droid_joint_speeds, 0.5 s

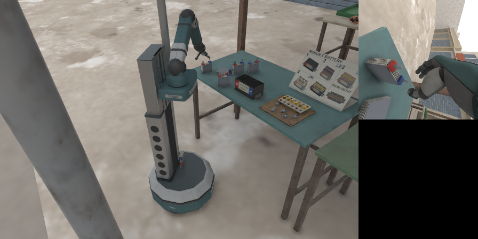R joints -87 43 105 -24 -55, 110 654 997, 52 45 -73, -62 78 4, 45, tips 15 19 124, 21 81 126, 4 76 125. Torso joints 730. Base. Camera 550 -1361 1919, -28 74 -61, 95 29 -9

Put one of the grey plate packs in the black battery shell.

[-0.04, 0.11, 0.03, -0.24, -0.22, 0.52, 0.000, 0.002, 0.000, 0.000, -0.003, 0.000, 0.000, 0.000, 0.000, 0.000, 0.000, 0.000, 0.000]
